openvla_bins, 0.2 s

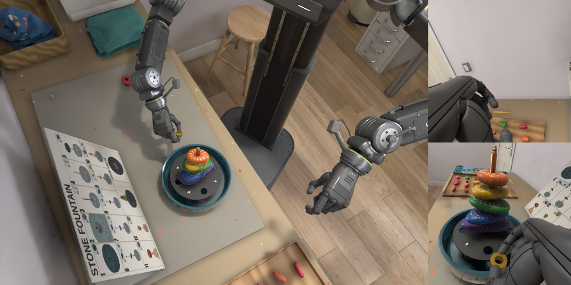R -109 -24 1075, 46 43 78, -2 88 -47, 8, tips 14 24 91, 15 52 92, 5 37 53, -8 34 48, -18 34 44. L 199 127 733, -56 51 65, 28 -62 73, 20, tips 13 -16 91, 14 -62 91, 5 -37 62, -9 -34 56, -18 -33 50. Base. Camera 1068, 7 -47 -88

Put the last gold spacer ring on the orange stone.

135 131 86 128 128 128 0 128 128 128 128 128 128 128 128 128 128 128 128 128 128 128 128 128 128 128 128 128 65 128 128 128 128 128 128 128 128 128 128 128 128 128 128 128 128 128 128
